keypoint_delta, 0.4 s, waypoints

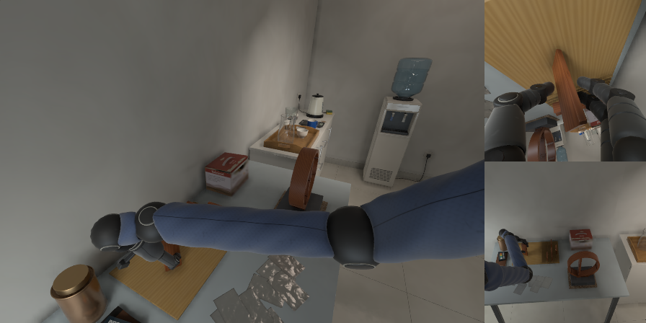R -229 566 499, 22 81 54, -67 -28 69, 39, tips 0 -31 176, 15 30 178, -15 31 178. Base. Camera 657, 0 45 89, 100 0 0

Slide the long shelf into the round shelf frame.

R563464500385516508396473503t500500500i500499500m500501500 B500500500
